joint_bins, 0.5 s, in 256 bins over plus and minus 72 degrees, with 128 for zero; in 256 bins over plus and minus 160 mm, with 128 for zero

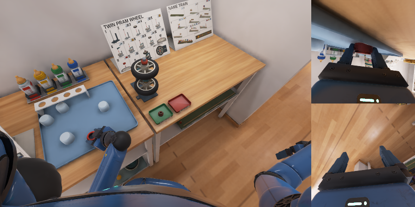R joints 56 27 78 0 -105 -56, 367 -642 710, 0 0 -100, 0 100 0, 94. L joints -16 -23 135 -57 -103 72, 319 337 805, 21 79 -58, -97 26 0, 53. Torso joints 532. Base. Head 7 55. Camera 102 9 1447, 57 7 -82, 12 -99 0

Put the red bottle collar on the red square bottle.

128 128 128 128 128 128 255 138 135 139 128 126 107 119 128 128 128 128 128 128
